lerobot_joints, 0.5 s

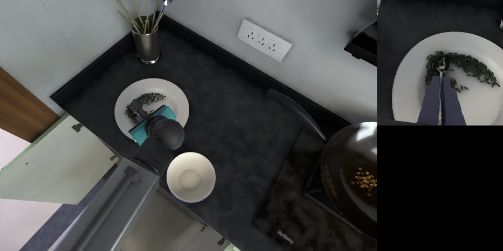R joints -8 80 212 40 -67 97, 813 270 42, 19 62 -76, 98 -21 7, 5. Torso joints 649. Camera 642 -8 676, 36 19 -91, 59 -81 7
{"j1.pos": -8.2, "j2.pos": 80.3, "j3.pos": 211.6, "j4.pos": 40.0, "j5.pos": -66.6, "j6.pos": 96.8, "grip.pos": 4, "t1.pos": 649.0}

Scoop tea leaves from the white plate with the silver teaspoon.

{"j1.pos": -5.7, "j2.pos": 79.3, "j3.pos": 260.8, "j4.pos": 47.3, "j5.pos": -78.3, "j6.pos": 108.2, "grip.pos": 0, "t1.pos": 648.9}
